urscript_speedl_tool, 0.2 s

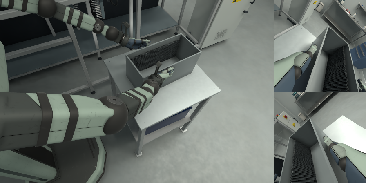R 128 603 546, -18 18 97, 86 50 6, 19, tips 47 87 63, 20 115 87, 6 123 92, -14 117 88. L 72 596 635, 72 17 -68, -52 -51 -68, 21, tips 47 -87 62, 20 -118 84, 6 -123 91, -13 -115 88. Camera 1172, 3 84 55, 100 -3 0

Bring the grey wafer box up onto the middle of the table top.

speedl(in_tool([-0.001, 0.043, -0.112, -0.18, -0.03, 0.02]), a=5) # right
rq_move(230) # right
set_thumb([0.000, 0.000, 0.000]) # right
set_index([0.000, 0.000, 0.000]) # right
set_middle([-0.010, -0.010, 0.002]) # right
set_ring([-0.001, -0.003, 0.005]) # right
speedl(in_tool([-0.003, -0.028, -0.125, 0.20, -0.02, 0.00]), a=5) # left
rq_move(225) # left
set_thumb([0.000, 0.000, 0.000]) # left
set_index([0.008, -0.010, -0.016]) # left
set_middle([-0.008, 0.003, 0.004]) # left
set_ring([-0.001, 0.010, 0.007]) # left
